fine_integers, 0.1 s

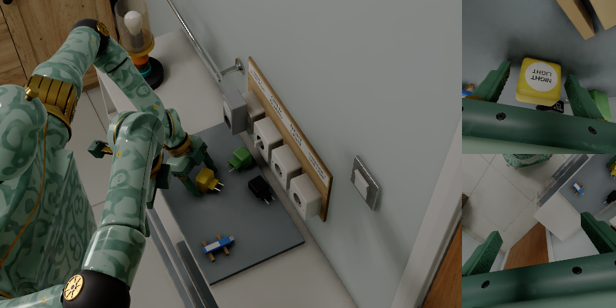R 281 47 1315, 0 0 -100, 0 100 0, 110. L 299 429 813, 46 -18 -87, 37 93 0, 76. Base. Camera 548 -656 2507, -9 57 -82, 99 13 -2
28111,4748,131499,-6,-31406,1,11000,29909,42882,81323,4999,25788,-1283,7646,0,0,0

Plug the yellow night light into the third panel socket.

28111,4753,131498,-7,-31408,-2,11000,29933,42901,81279,4996,25787,-1284,3646,-8,-7,1
